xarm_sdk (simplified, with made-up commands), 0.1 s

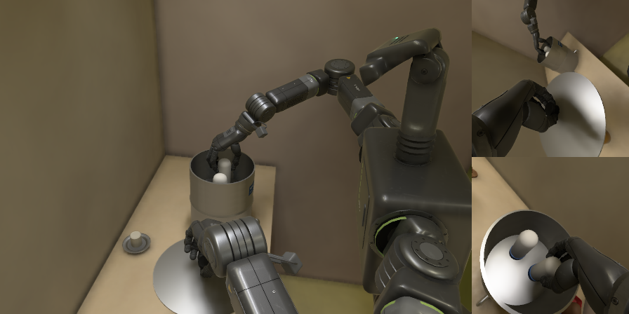R 474 -268 210, 0 0 -100, 92 39 0, 38, tips 14 20 125, 23 73 126, 4 73 126, -12 65 122, -28 66 109. L 392 204 307, 34 -1 -94, -20 98 -8, 18, tips 14 -32 124, 22 -64 126, 4 -66 125, -12 -60 122, -28 -63 110. Base. Camera 255 658 854, 16 -83 -54, -97 -22 4
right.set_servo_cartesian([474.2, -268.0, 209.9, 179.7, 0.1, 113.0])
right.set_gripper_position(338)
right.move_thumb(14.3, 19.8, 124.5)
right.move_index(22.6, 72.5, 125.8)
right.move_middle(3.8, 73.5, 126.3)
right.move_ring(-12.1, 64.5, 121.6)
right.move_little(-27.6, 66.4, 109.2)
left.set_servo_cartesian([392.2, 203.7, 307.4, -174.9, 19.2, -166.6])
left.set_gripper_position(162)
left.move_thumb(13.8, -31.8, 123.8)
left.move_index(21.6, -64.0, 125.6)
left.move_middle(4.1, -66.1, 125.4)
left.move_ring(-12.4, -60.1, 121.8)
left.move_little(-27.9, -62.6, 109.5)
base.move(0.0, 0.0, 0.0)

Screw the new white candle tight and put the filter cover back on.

right.set_servo_cartesian([473.8, -267.9, 209.0, 179.8, 0.1, 114.5])
right.set_gripper_position(351)
right.move_thumb(14.5, 20.4, 124.4)
right.move_index(22.6, 74.5, 125.8)
right.move_middle(3.8, 75.0, 126.1)
right.move_ring(-12.1, 67.5, 121.6)
right.move_little(-27.6, 69.4, 109.2)
left.set_servo_cartesian([392.0, 203.7, 308.1, -174.8, 19.1, -166.6])
left.set_gripper_position(30)
left.move_thumb(15.3, -42.8, 120.8)
left.move_index(20.8, -54.5, 122.5)
left.move_middle(4.2, -63.1, 124.4)
left.move_ring(-12.4, -60.2, 121.8)
left.move_little(-27.9, -62.7, 109.5)
base.move(-0.1, 0.0, 0.0)
